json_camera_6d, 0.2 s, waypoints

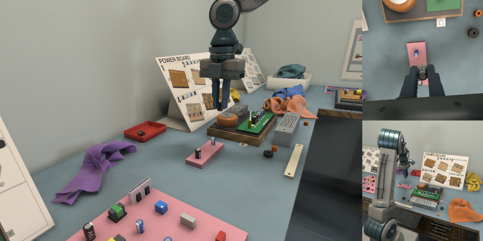R 110 -47 576, 3 94 35, 82 18 -55, 15. Base. Camera 1105, -4 -94 -35
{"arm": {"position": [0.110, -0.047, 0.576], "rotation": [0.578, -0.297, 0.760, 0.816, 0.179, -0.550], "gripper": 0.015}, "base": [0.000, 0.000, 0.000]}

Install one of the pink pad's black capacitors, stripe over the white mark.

{"arm": {"position": [0.152, -0.059, 0.601], "rotation": [0.576, -0.299, 0.761, 0.817, 0.175, -0.549], "gripper": 0.010}, "base": [0.000, 0.000, 0.000]}
